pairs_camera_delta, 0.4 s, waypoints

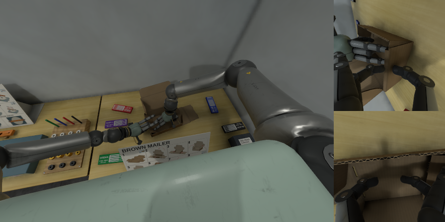R 8 86 802, -6 55 83, -93 28 -25, 45, tips 0 -32 129, 23 109 122, 0 31 131, -23 102 129. L -121 109 743, 65 -6 76, -57 62 54, 14, tips 0 15 129, 23 -98 133, 0 -16 131, -23 -103 129. Base. Head -12 58. Camera 1537, 0 -53 -85

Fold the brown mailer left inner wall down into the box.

R: position x=+0 y=+0 z=+1 rotation rx=-0.1 ry=+0.0 rz=+0.0 grip=-4 thumb thumb_x=+0 thumb_y=+4 thumb_z=+0 index index_x=+0 index_y=-4 index_z=+3 middle middle_x=+0 middle_y=-2 middle_z=+0 ring ring_x=+0 ring_y=+2 ring_z=-1 | L: position x=-1 y=+1 z=+1 rotation rx=+0.0 ry=+0.1 rz=+0.0 grip=-5 thumb thumb_x=+0 thumb_y=+0 thumb_z=+0 index index_x=+0 index_y=-4 index_z=-4 middle middle_x=+0 middle_y=+5 middle_z=-1 ring ring_x=+0 ring_y=+0 ring_z=+0 | base forward=+0 left=+0 turn_left=+0.0
